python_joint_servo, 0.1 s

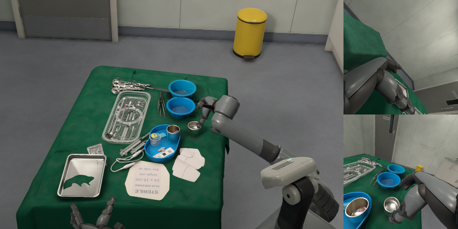R joints 33 52 -15 100 24 -81 80, 689 -381 97, 39 17 -91, 65 -75 13, 79, tips 17 -1 124, 28 94 125, 6 94 125, -17 95 121. L joints -8 50 -8 143 -7 -51 159, 538 241 183, 80 -60 4, -59 -76 28, 96, tips 17 13 122, 29 -106 123, 6 -107 125, -18 -107 121. Torso joints 528. Camera -238 701 1249, 55 -55 -63, -69 -73 3
right.servo_j([0.574, 0.911, -0.260, 1.751, 0.416, -1.414, 1.393])
right.gripper.move(0.079)
right.move_thumb(0.017, -0.001, 0.124)
right.move_index(0.028, 0.094, 0.125)
right.move_middle(0.006, 0.094, 0.125)
right.move_ring(-0.017, 0.095, 0.121)
left.servo_j([-0.138, 0.881, -0.134, 2.503, -0.114, -0.892, 2.768])
left.gripper.move(0.096)
left.move_thumb(0.017, 0.013, 0.122)
left.move_index(0.029, -0.106, 0.123)
left.move_middle(0.006, -0.107, 0.125)
left.move_ring(-0.018, -0.107, 0.121)
torso.move(0.528)

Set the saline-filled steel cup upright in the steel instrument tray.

right.servo_j([0.571, 0.909, -0.260, 1.751, 0.413, -1.410, 1.395])
right.move_middle(0.006, 0.095, 0.125)
